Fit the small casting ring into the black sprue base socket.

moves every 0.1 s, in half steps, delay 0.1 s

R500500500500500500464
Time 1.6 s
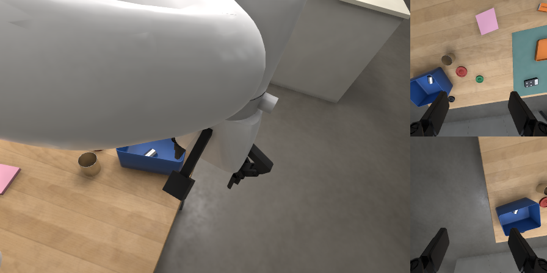C551 R511583302500600500412500548089e418519249 L408589351500600500412500548089e304519326

R500500500500484500500
R500500500500458500500 L498500502
R500500500500430500500
R500500500500408500500 L498500502
R500500500500396500500 L498500502
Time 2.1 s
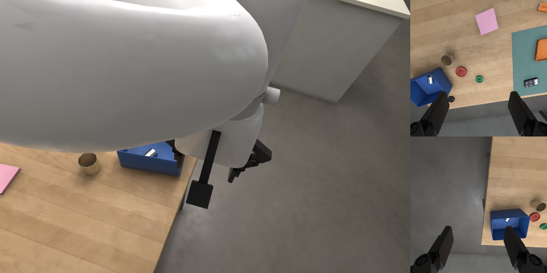C551 R511583301500600500403500523078e419519248 L408589351500600500412500548089e304519326

R500500500500392500500 L496498501
R500500500500390500500 L496498501
R500500500500392500500 L495500503
R500500500500390500500 L495502503
R500500500500390500500 L495500503
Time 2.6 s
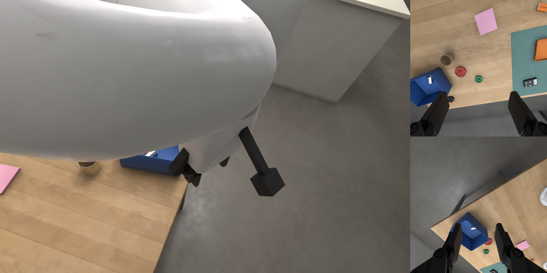C551 R511583302500600500431500428053e421518244 L407589351500600500412500548089e303519326

R500502500500390500500 L496498501
R500500500500392500500 L495500503
R500500498500390500500 L493500505
R500500500500390500500e503500496 L493500505
R500500500500390500500 L493498503
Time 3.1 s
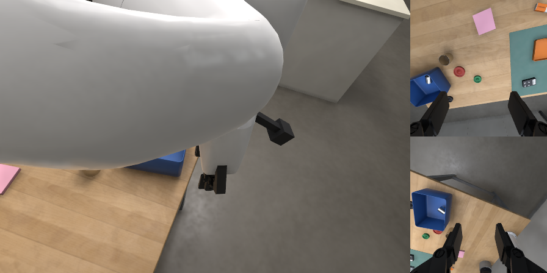C551 R511583301500600500521500402053e423518241 L405589352500600500412500548089e302519326

R500500500500390500500 L493498503
R500500498500392500500 L491498504
R498500502500390500500 L491498506
R500500500500390500500 L491500504
R500500500500390500500 L491500504
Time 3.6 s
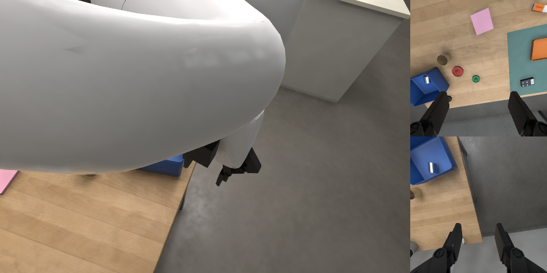C551 R511583301500600500588500453053e424518239 L404589353500600500412500548089e301518325

R500500500500392500500 L491500506
R500500500500392500500 L491498506
R502500500500392500500 L491498506
R500500500500390500500 L489498506
R500500500500390500500 L489498506
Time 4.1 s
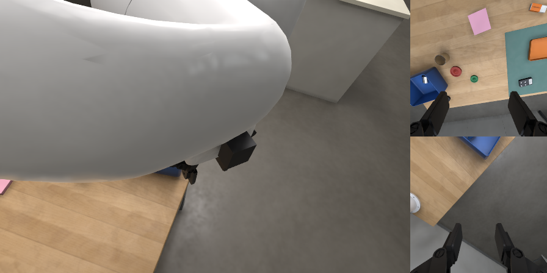C551 R511584301500600500584500555053e426518237 L401588355500600500412500548089e299518325

R500500500500392500500 L489498504
R500500500500390500500e503500496 L491500504
R500498500500390500500 L491498506
R500484500500416500500 L491498506
R500460500500458500500 L489498506
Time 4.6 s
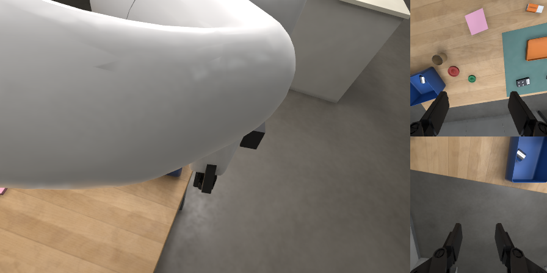C551 R511583301500600500504500600053e427518235 L398588356500600500412500548089e297518324

R500430500 L489500506
R500406500 L491500504
R497394506500498500500 L493498505
R491392515500496502500 L493500505
R477430537497488504500 L493498505
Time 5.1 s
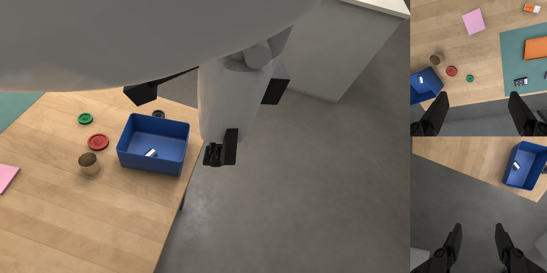C551 R511565302501600501493499600053e428518235 L396588357500600500412500548089e295517323

R462484562497476504500 L491498504
R454540577495470505500 L491498503
R455566571497472504500 L493500503
R455578567499474504500 L493500505
R458580566500474502500 L493500505
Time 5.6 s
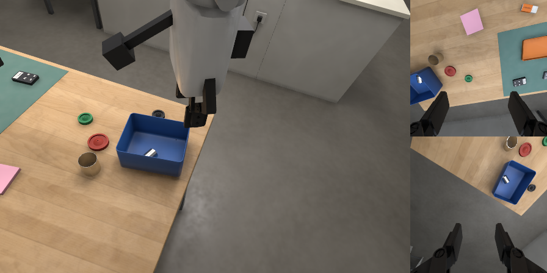C551 R501565317498600498472501596053e432517240 L394587358500600500412500548089e294517323

R457580568500474502500
R457582568500474502500 L495498503
R458580566500474502500 L495498503
R458580566500474502500 L493498503
R458582564500474502500 L496500501
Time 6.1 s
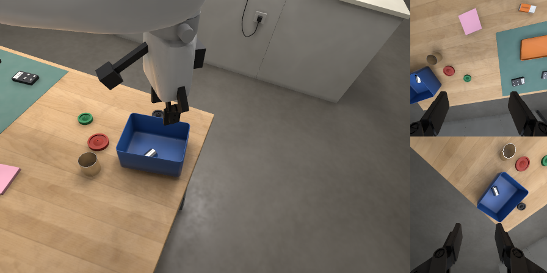C551 R491583332496600497453501588053e435517245 L393587359500600500412500548089e293517322

R461586558500474502500 L495500503
R466592553500474502500 L495500503
R474598544500476502500 L495500503
R480602533500478502500 L498500502
R486608522502480502500 L498500502
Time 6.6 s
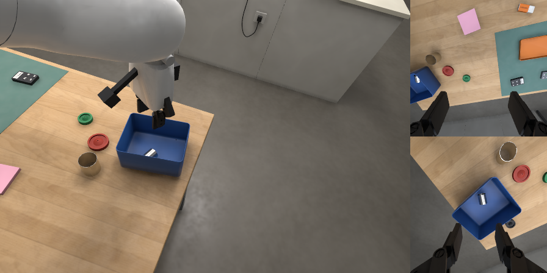C551 R481608347495600494433501574053e440519256 L392587360500600500412500548089e292517322

R492610511502482502500 L498500502
R497606504500482502500 L498500502
R500594502500484500500 L498500502
R502580498502488500500 L498500502
R500560498502492500500
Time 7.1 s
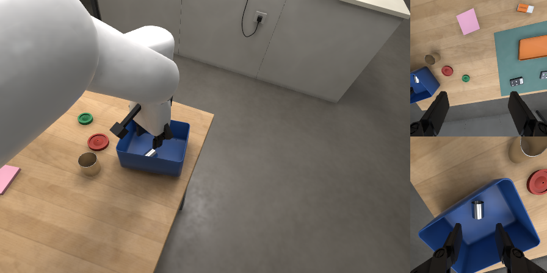C551 R479634350494600492422500563053e446522267 L391587360500600500412500548089e292517322

R500542498502494500500 L498500500
R500524500 L498498500
hold
R502502500500500500500
hold
